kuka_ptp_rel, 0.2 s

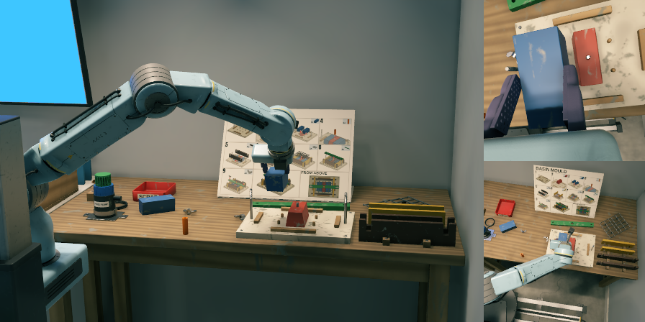R joints 86 51 34 73 4 53 88, 417 -579 172, 67 1 -74, 1 -100 0, 47. Torso joints 482. Base. Camera -1352 -849 631, 95 21 -24, 21 -98 -2

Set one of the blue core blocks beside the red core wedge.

PTP_REL {A1 -3.58, A2 6.02, A3 -2.81, A4 -12.79, A5 -3.34, A6 7.40, A7 -1.14}
GRIP(37.7)
